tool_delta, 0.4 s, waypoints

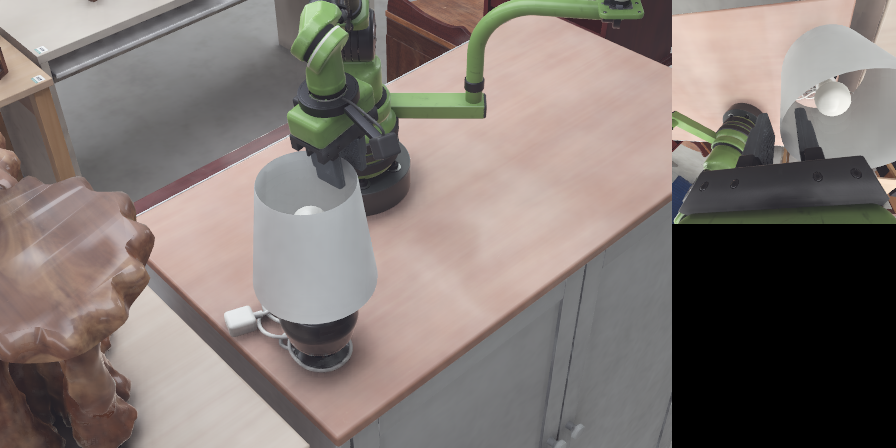R -32 694 899, 8 99 8, -68 12 -73, 28. Camera 978, -4 66 75, 100 5 0

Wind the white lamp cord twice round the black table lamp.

R549526505500513610500
